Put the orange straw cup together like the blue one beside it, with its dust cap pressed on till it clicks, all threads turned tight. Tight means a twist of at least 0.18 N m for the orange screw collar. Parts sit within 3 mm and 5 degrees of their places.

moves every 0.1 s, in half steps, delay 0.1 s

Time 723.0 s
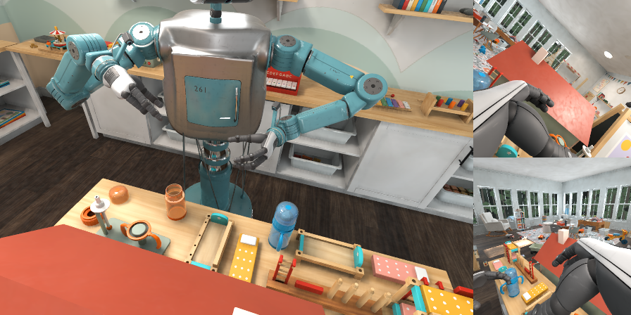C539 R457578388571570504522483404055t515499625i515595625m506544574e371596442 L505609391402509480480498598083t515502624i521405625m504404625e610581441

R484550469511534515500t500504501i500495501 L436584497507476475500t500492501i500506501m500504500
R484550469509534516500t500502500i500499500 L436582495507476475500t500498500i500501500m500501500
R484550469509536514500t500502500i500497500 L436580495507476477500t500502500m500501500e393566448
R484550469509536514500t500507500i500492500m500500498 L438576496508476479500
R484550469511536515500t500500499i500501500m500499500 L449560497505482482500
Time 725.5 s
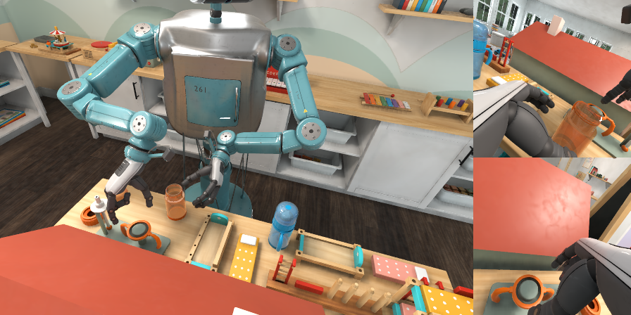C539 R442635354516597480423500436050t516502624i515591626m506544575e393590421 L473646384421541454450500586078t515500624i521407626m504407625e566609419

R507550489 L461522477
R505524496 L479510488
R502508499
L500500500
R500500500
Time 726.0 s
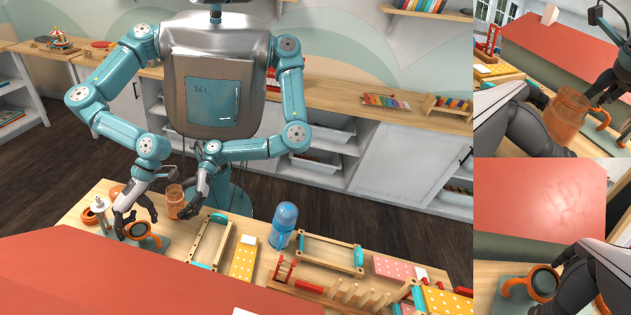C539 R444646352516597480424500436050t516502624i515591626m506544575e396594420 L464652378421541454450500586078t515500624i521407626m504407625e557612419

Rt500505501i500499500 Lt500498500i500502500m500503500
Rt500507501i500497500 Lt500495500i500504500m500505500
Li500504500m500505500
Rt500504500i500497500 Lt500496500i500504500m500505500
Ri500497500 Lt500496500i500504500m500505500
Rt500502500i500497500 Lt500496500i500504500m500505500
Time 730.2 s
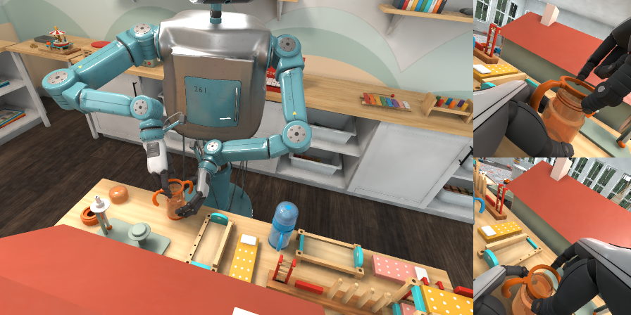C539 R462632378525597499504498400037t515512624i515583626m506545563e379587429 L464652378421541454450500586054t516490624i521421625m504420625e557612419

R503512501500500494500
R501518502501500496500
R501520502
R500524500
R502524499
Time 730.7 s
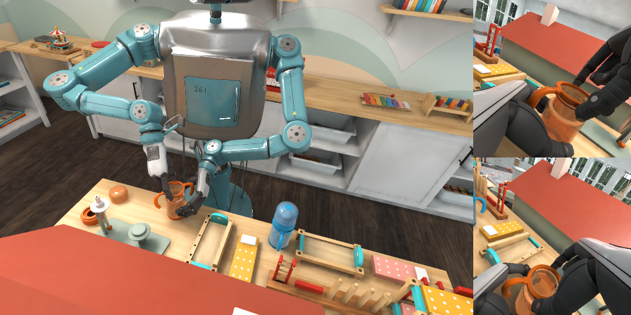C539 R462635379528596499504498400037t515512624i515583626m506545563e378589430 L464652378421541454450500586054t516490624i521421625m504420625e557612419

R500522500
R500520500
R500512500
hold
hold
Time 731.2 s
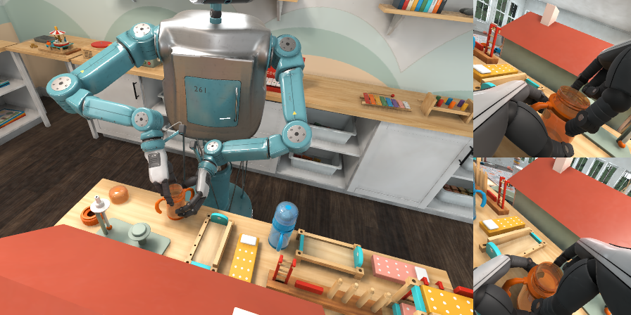C539 R462641379528596499504498400037t515512624i515583626m506545563e379592431 L464652378421541454450500586054t516490624i521421625m504420625e557612419

hold
Rt500506500i500494500 Lt502481498i499512498m500508498
Rt500499500i500499500 Lt502471495i499518496m500511497
Ri500501500 Lt502470495i499519497
Rt500499500i500502500 Lt502469494m500512497
Rt500498500i500502500 Li500519497
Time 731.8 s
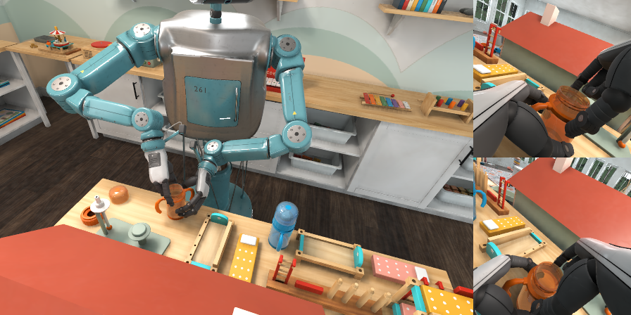C539 R462640379528596499504498400039t515511624i515584626m506545563e379591431 L464652378421541454450500586053t516489624i521422625m504421625e557612419

R500496500t500497500i500503500
R500478500i500503500
R496458499499502498500t500497500i500501500m500499504
R477446495499510496500m500500506
R455446489498518494500t500498500m500500506
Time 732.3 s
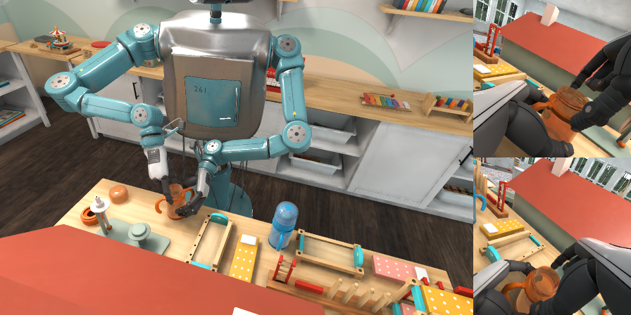C539 R462636379529596499504498400044t515508625i515588626m506545564e378590430 L464652378421541454450500586052t516489624i521422625m504421625e557612419

R434456485497526490500m500500506
R424468484498530488500m500499505
R419476483498532488500m500499504
R421476483496532489500
R421476483496534489500
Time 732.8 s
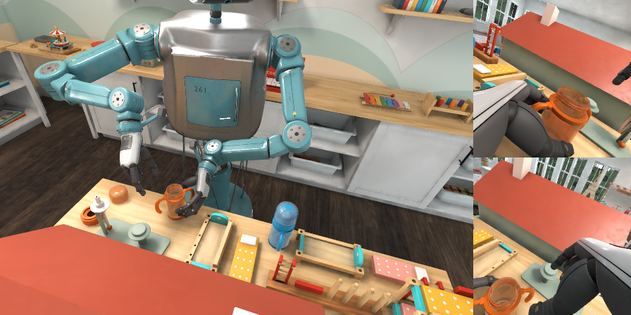C539 R446625375535593490481497402045t515506625i515587626m506544573e368584439 L464652378421541454450500587052t516489624i521422625m504421625e557612419

R421476483496534489500
R421476483496532489500
R421476483496532489500
R424478484498532488500
R428478485498532488500
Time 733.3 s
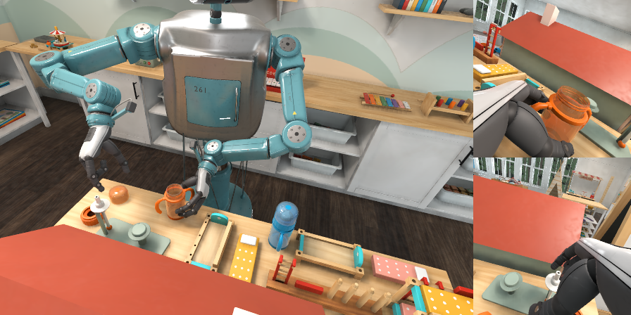C539 R425618370540588475452497412044t515506625i515587626m506543574e360580450 L464652378421541454450500587052t516489624i521422625m504421625e557612419

R441482487497526490500 Lt501469494i499519496m501512498
R457488490498518494500
R479494494
R493498498
hold
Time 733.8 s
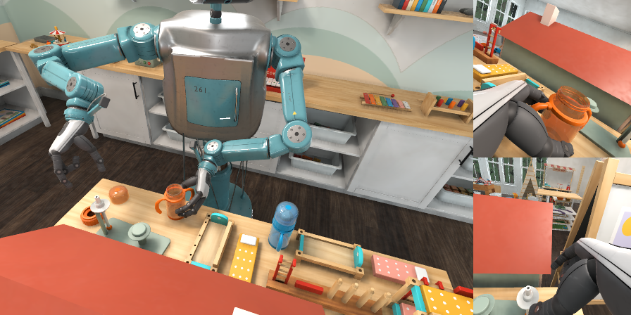C539 R412614367541585466436500423044t515506625i515587626m506543574e357578455 L464652378421541454450500586052t516489624i521422625m504421625e557612419

hold
R508516493t500502500i500499500
R518534484t500507500i500493500
R526552475t500511500i500490500
R529560472t500510500i500490500
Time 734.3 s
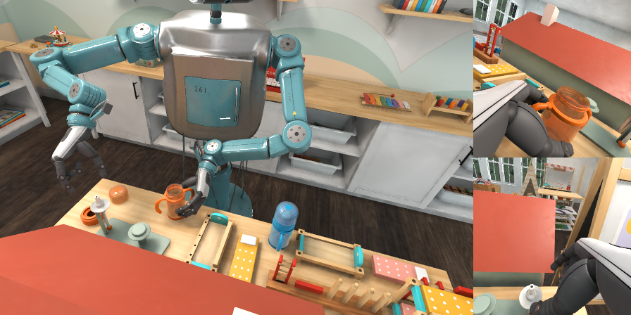C539 R414619364541585466436500423039t515510625i515584626m506543574e358579453 L464652378421541454450500586052t515489624i521422625m504421625e557612419

R526552477t500510500i500489500
R519536486t500509500i500494500
R508518493t500507500i500493500
Rt500502499i500494499
R500500500t501509498i502485497m500500498
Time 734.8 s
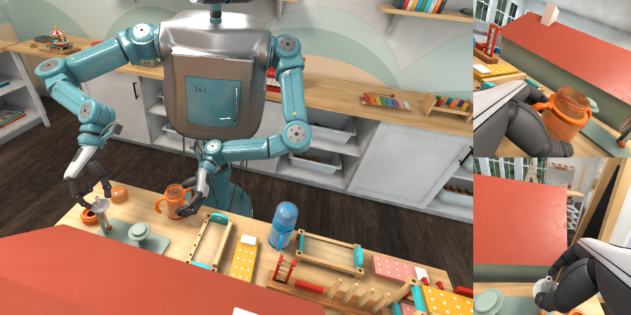C539 R418629360541585466436500423019t515523625i515571626m506543574e363586447 L464652378421541454450500586052t515489624i521422625m504421625e557612419

Rt500501499i500497499m500500501
Rt500506499i500495499m500500498
Rt499500501i499501501m500500501
Rt499501501
Rt500502501i500499501
Rt500504500i500497500
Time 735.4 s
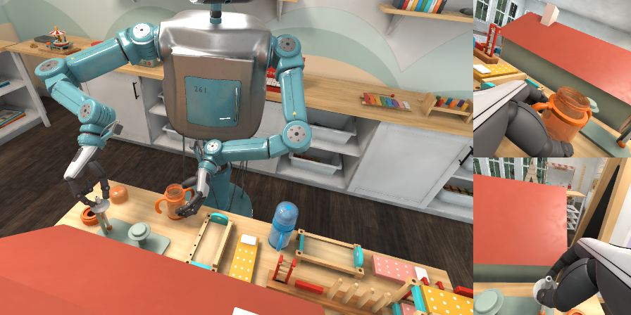C539 R419629360541585466436500423011t515528624i516563625m506543574e363586447 L464652378421541454450500586052t515489624i521422625m504421625e557612419

Rt500505500i500496500
Rt500505500i500496500
Ri500496500
Rt500504500i500496500
Rt500504500i501496500
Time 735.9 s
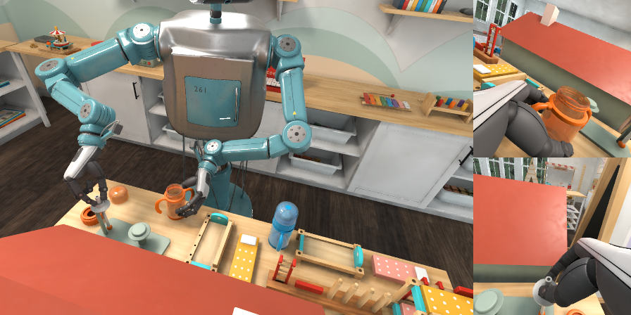C539 R419629360541585466436500423002t515534624i516558625m506543574e363586447 L464652378421541454450500586052t515489624i521422625m504421625e557612419

Rt499500500i500499500
Rt500504499i501496499m500500499
R500496500t501507497i501493497m500500497
R500476500
R500450500t501508498i501492498m500500497
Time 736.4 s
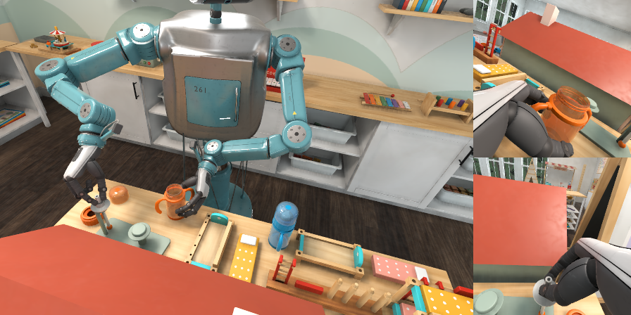C539 R419628360541585466436500423000t515536624i516556625m506544572e363586447 L464652378421541454450500586052t515489624i521422625m504421625e557612419

R500424500m500500497e494464494
R502404499i501492498m500500497
R503394501t501508498i501492497m500500497
R512400505500496500500m500500497
R543432516500484500500t501509497m500500497
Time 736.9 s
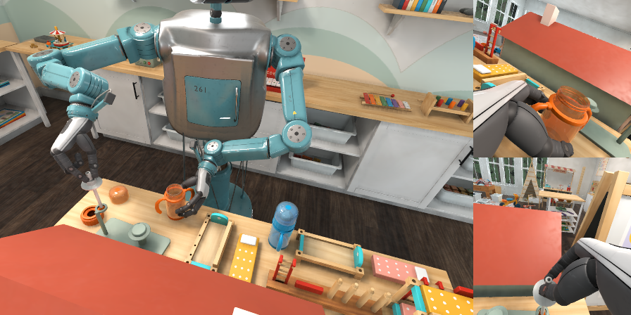C539 R419605360541585466436500423000t515536624i516556625m506544568e362578446 L464652378421541454450500586052t515489624i521422625m504421625e557611419

R577470530500474500500i501492497m500500497
R596492537500468500500m500500497
R598498538500468500500t501509497
R598498538500466500500i501491497m500501498
R598498538500466500500
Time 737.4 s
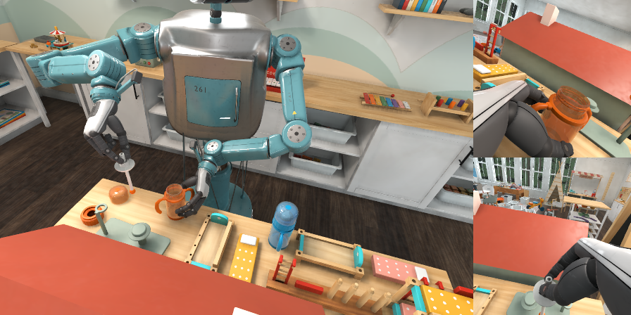C539 R440599369548585477457500410000t515536624i516556625m506544564e366576439 L464652378421541454450500586052t515489624i521422625m504421625e557611419

R596498539501466497500t501510497
R591502536501470497500i502490496
R565514528500478500500
R538524515500486500500
R514520506
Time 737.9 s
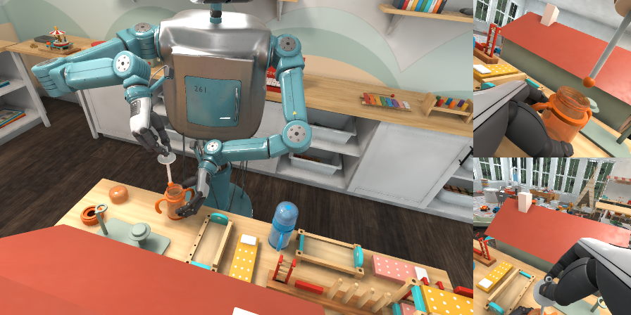C539 R462600378552585490481500402000t515536624i516556625m506545563e374578430 L464652378421541454450500586052t515489624i521422625m504421625e557611419

R504508501
hold
hold
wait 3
R497500499
hold
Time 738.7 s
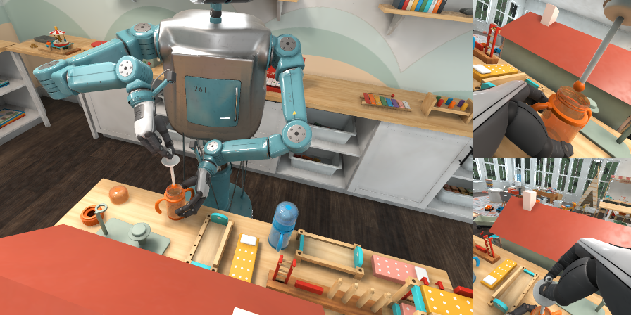C539 R463602378552585491482500402000t515536624i517556625m506545563e375580430 L464652378421541454450500587052t515489624i521422625m504421625e557611419

hold
hold
R503524501
R503550503
R503572503e498530513
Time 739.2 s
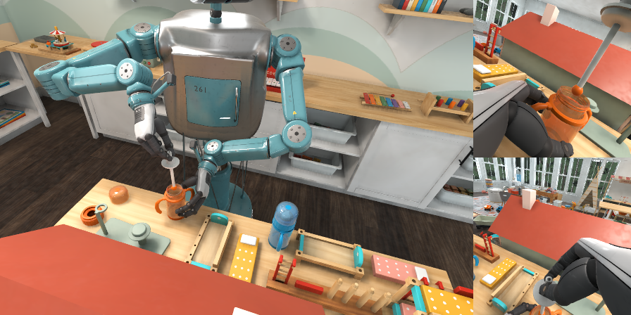C539 R463606378552585491482500402000t515536624i517556625m506545563e375581430 L464652378421541454450500586052t515489624i521422625m504421625e557611419

R501580502
R500582500
R500576500
R500558500t502510497i501491497
R500538500
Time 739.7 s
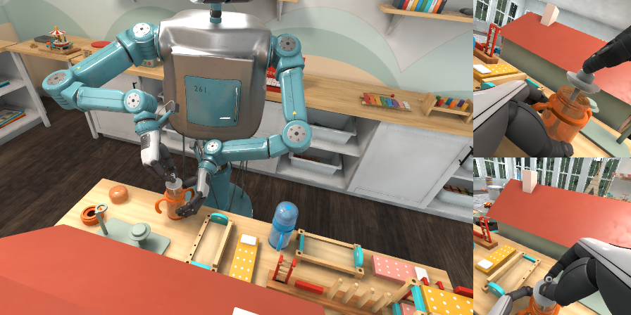C539 R464626379552585491482500402000t515536624i517556625m506545563e375590435 L464652378421541454450500586052t515489624i521422625m504421625e557611419

R501518502
R500506500
hold
hold
R500492500
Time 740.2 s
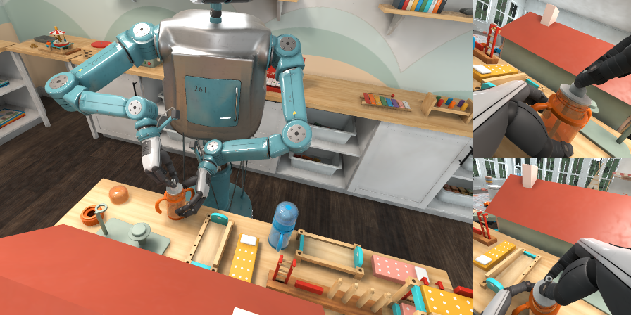C539 R464629379552585491482500402000t516537624i516556625m506545563e375593436 L464651378421541454450500587052t515489624i521422625m504421625e557611419

R500482500
R500478500
R500482500
R500488500
hold
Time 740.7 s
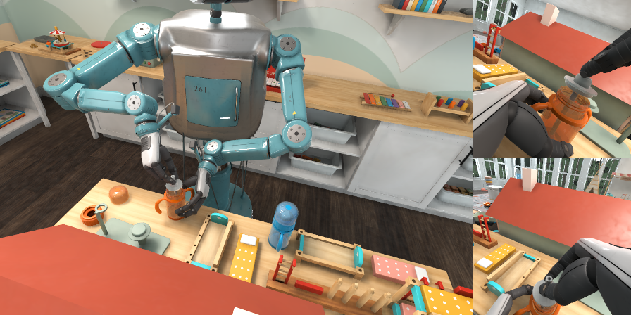C539 R464625379552585491482500402000t516537624i516556625m506545563e375591435 L464652378421541454450500586052t515489624i521422625m504421625e557611419

hold
hold
R500504500494500502500
R500508500489500506500
R501512502
R501516502
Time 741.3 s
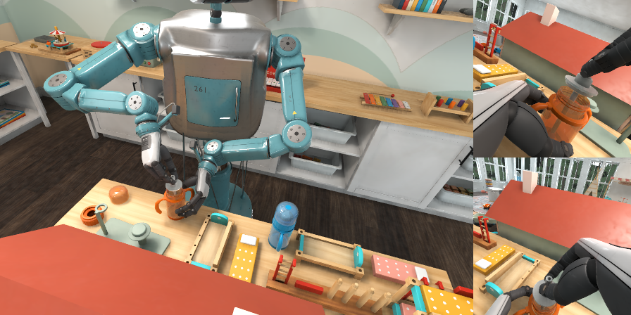C539 R464626379551585487482496402000t516537624i516556625m506545563e375592435 L464652378421541454450500586052t515489624i521422625m504421625e557611419

R500516500
R499514498
R500510500
hold
hold
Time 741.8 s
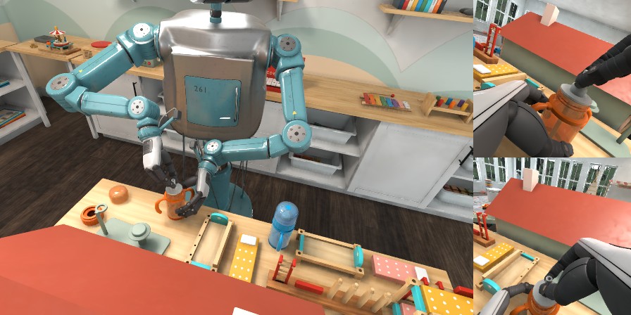C539 R463629379550585487482495402000t516537624i516556625m506545563e375594436 L464652378421541454450500586052t515489624i521422625m504421625e557611419

hold
Rt501507498i501492497
Rt500502499i500497499
Rt500499500i500501500
Rt500499500
Rt500499500i500502500
R500496500t500498500i499502500
R500476500t500494500i499507500m500500502
R496458499m500500504
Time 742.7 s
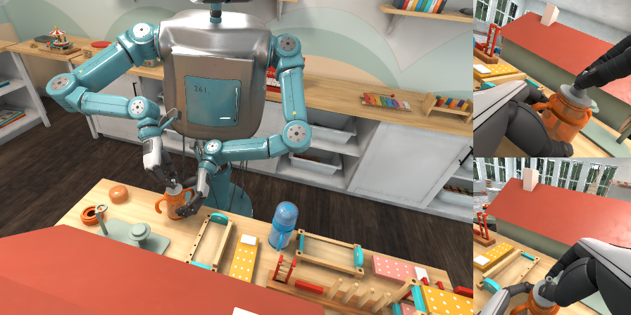C539 R464629379550585487482495402002t516534624i516559625m506545563e375594436 L464652378421541454450500586052t515489624i521422625m504421625e557611419

R469458495504510507500m500499504
R441470491509520514500m500499507
R426488490512526517500
R419502490512528517500t499500500m500501504
R416508487514528519500m500500502
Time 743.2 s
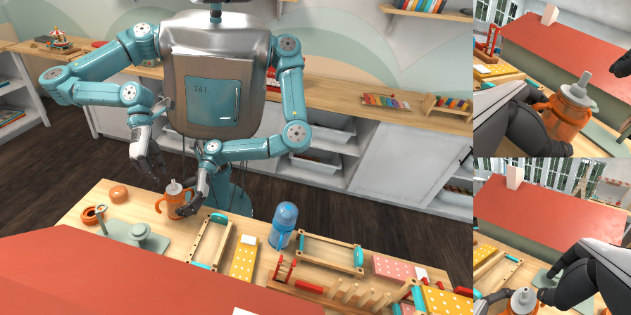C539 R453621377542590486471498404010t516529624i515565626m507543570e372587436 L464652378421541454450500587052t515489624i521422625m504421625e557611419

R416510487514528519500m500500502
R416508487512528519500 Lt503469494
R417508489513528521500m500500502
R417510489515528520500
R416510487514528519500
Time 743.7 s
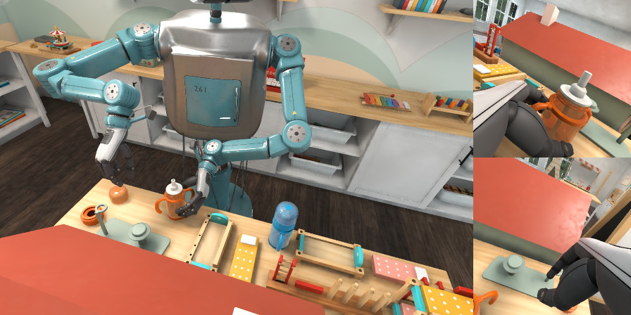C539 R430623374523597489448502415010t515529624i515565626m507544573e369583438 L464652378421541454450500586052t515489624i521422625m504421625e557611419

R416510487512528519500
R417514489512528519500
R425532488512526517500
R436552489511522515500
R460558494506514511500
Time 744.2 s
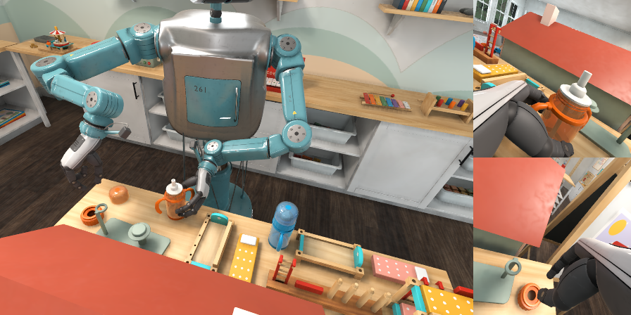C539 R407628371505600497428502431010t515529624i515565626m507544574e368581438 L464652378421541454450500586052t516489624i521422625m504421625e557611419

R484548497
R498528501
R500510500500500500500
hold
hold
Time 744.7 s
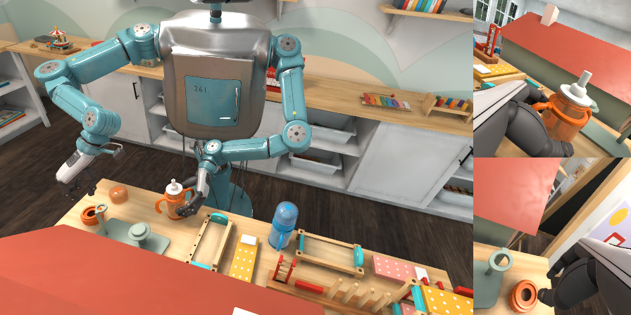C539 R402638371500600500423500436010t515529624i515565626m507544574e369584438 L464652378421541454450500586052t516489624i521422625m504421625e557611419

hold
hold
R503500501
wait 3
Rt500499501i500502501m500500501
Rt500490502i500512502m499501511
Rt500476502i499526501m498509532
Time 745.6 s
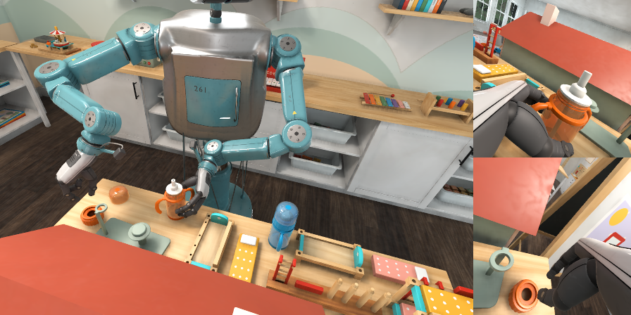C539 R402638371500600500423500436011t515529624i515566626m507544574e369584438 L464652378421541454450500586052t516489624i521422625m504421625e557611419

Rt501469500i502530499m496537547
Rt501469497i505525497m497559538
Ri505515498m498553519
Rt500489497i504509498m501528504
Rm502511499
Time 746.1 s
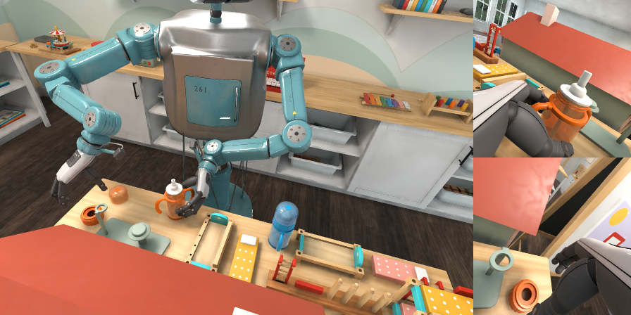C539 R402638371500600500423500436091t516492624i519601625m503595626e369584438 L464652378421541454450500586052t516489624i521422625m504421625e557611419

hold
Ri501501500
Rm500501500
hold
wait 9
R499524498t500510502i500496501m500496500
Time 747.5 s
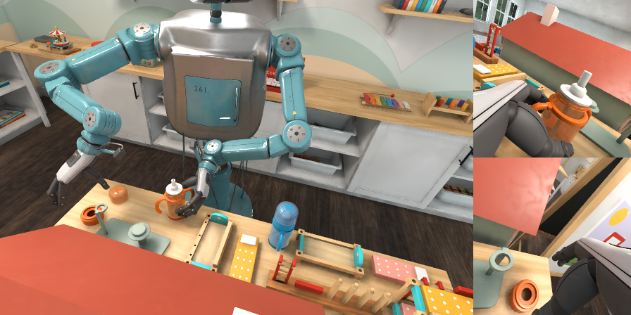C539 R402638371500600500423500436096t515488623i521606624m504606625e369584438 L464652378421541454450500586052t516489624i521422625m504421625e557611419

R499552498t500511502i500490501m500490500
R499578498i500488501m500488500
R499588496t500505500i500493500m500489500
R499576498t500504500i500496500m500495500
R500554500t500503500i500497500m500497500
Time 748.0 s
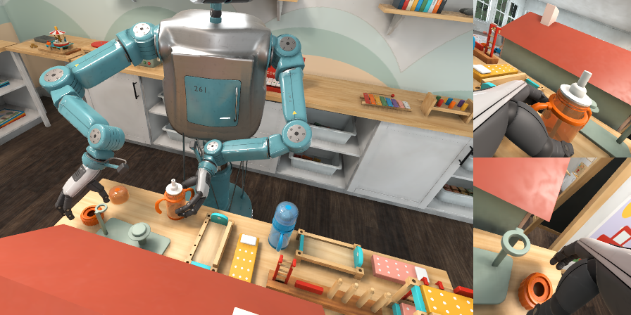C539 R402652370500600500423500436080t515499625i521594626m504594625e371590438 L464652378421541454450500586052t516489624i521422625m504421625e557611419

R500528500t500503500
Rt500507500i500495500m500497500
Rt500501500i500499500m500499500
hold
Rt500501500i500498500m500497500
Rt500504500i500496500m500495500
Ri500496500
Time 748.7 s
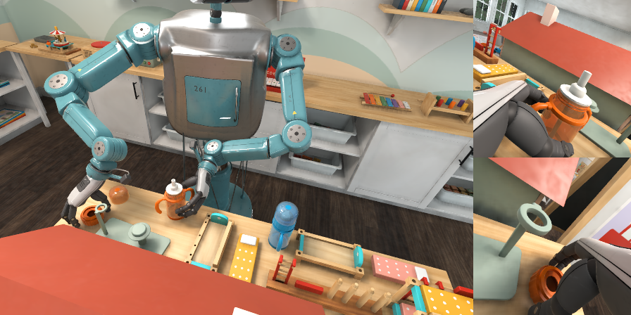C539 R402660370500600500423500436071t515504625i521590626m504590625e373593438 L464652378421541454450500586052t516489624i521422625m504421625e557611419

Rt500504500i500495500m500495500
Rt500504500i500495500m500495500
Ri500495500m500495500
Rt500504500i500495500m500495500
Rt500504500i500495500m500495500
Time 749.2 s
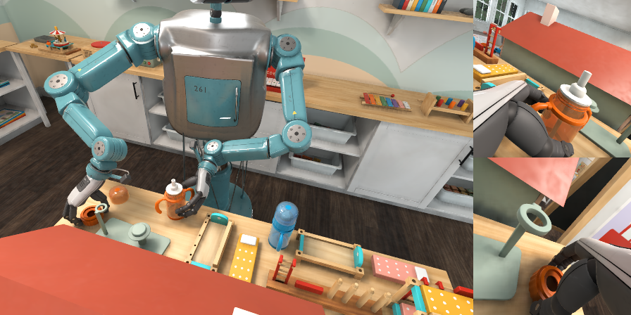C539 R402660370500600500423500436057t516510625i521581626m504582625e373593438 L464652378421541454450500586052t516489624i521422625m504421625e557611419

Rt500499500i500495500m499500500
Rt500504500i500498500m500499500 Lt501469494
Rt500510499i500496499m500498499
Rt500516499i500494499m500496499
R500496500t500514499i500493499
R500476500t501514499i499491499m500493499
R500448500
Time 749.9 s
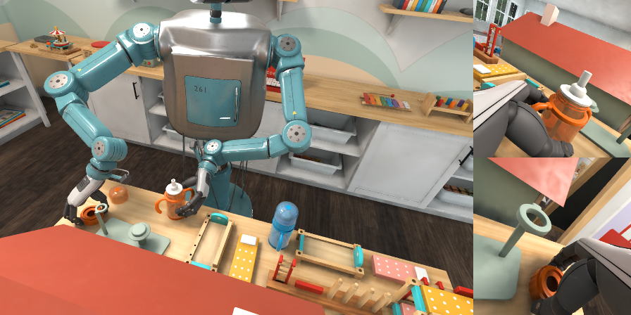C539 R402659370500600500423500436053t515511625i521579625m504581625e372593438 L464652378421541454450500586052t515489624i521422625m504421625e557611419

R500420500
R502400499i500491499
R503392501502498499500
R509392501502494499500
R526402502500484500500
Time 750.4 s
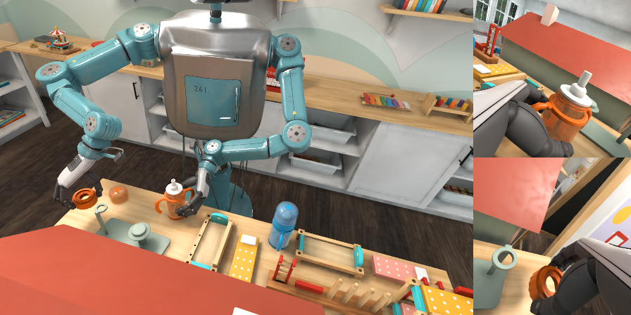C539 R402638370500600500424500435053t516511625i521579625m504580625e369584438 L464652378421541454450500586052t515489624i521422625m504421625e557611419

R544418505500474500500
R555448508501468502500
R559476509501464502500
R561492508500462500500
R562498510501462497500
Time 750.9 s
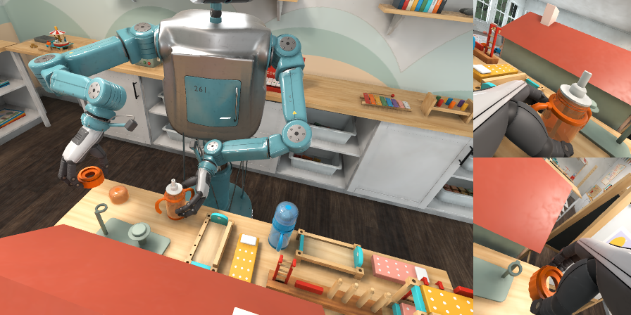C539 R413620372499600500441499419053t516511625i521579625m504580625e369578435 L464652378421541454450500586052t515489624i521422625m504421625e557611419

R564498509502462499500
R564498509500462500500
R561498508500462500500
R561498508499462498500
R564496509499462498500
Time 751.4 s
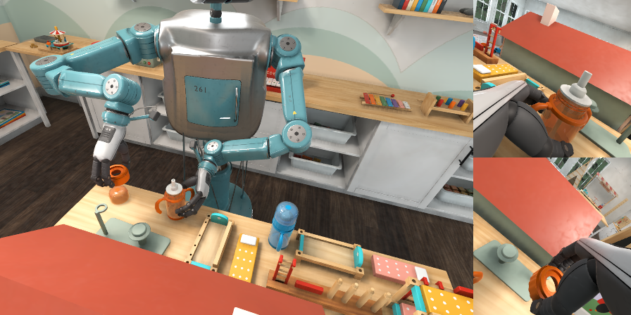C539 R430620374499600500472500404053t516511625i521579625m504580625e372578432 L464652378421541454450500586052t515489624i521422625m504421625e557611419

R564496509500462500500
R562496510500462500500
R561498508500462500500
R561498508500462500500
R562498510502462499500
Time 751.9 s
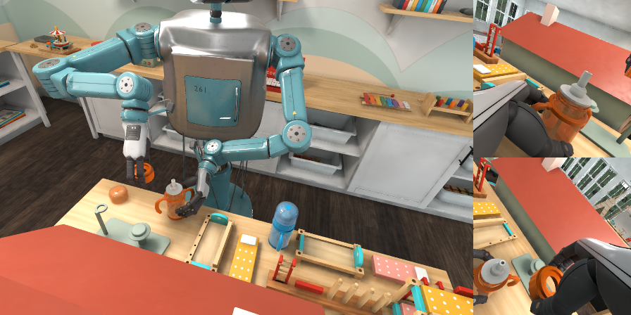C539 R446619376500600500507500400053t516511625i521579625m504580625e377578428 L464652378421541454450500586052t515489624i521422625m504421625e557611419

R562498510501462497500
R559500509499462498500
R550518507500468500500
R539536504500476500500
R522548504499486498500t499514498
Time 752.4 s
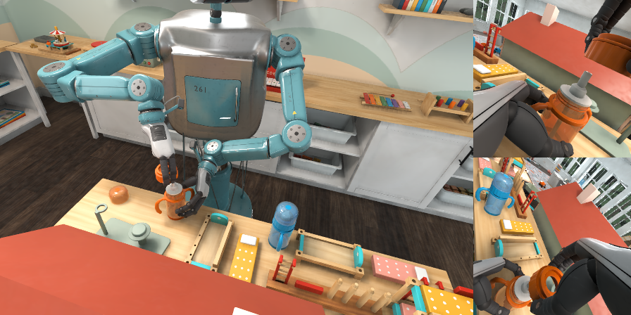C539 R462620379500600500539500408053t516511625i521579625m504580625e383579423 L464652378421541454450500586052t515489624i521422625m504421625e557611419

R507548502
R500530500
hold
R500502500
hold
